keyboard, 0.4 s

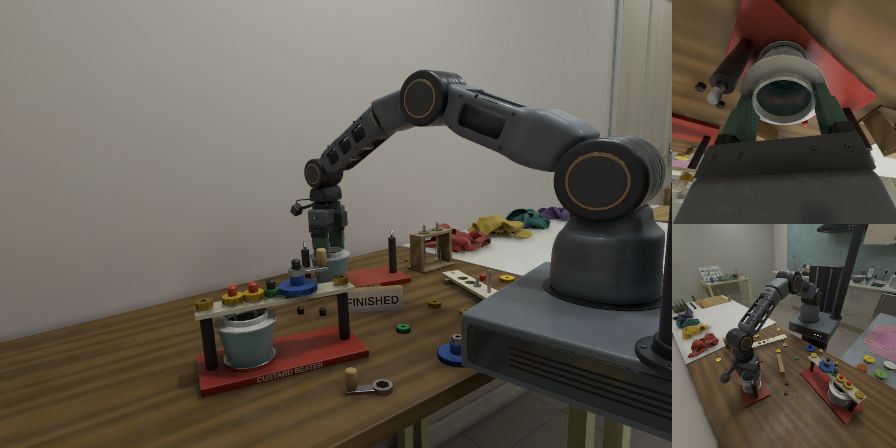R -32 262 1029, 1 100 0, 46 0 89, 69. Base. Camera 365, -1 19 98, 100 6 0

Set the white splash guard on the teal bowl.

> z15
